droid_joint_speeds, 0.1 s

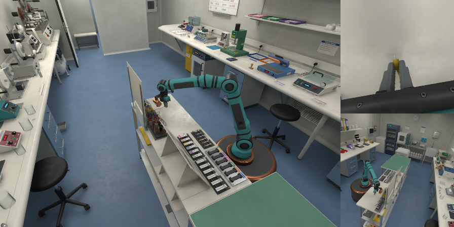R joints 36 18 86 -7 80 -55, 658 -463 43, -13 -5 -99, -35 94 0, 11. Camera 1104 882 981, -28 -76 -59, -94 35 -1

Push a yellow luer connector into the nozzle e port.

[0.07, -0.09, -0.31, 0.37, 0.18, 0.03, 1.00]
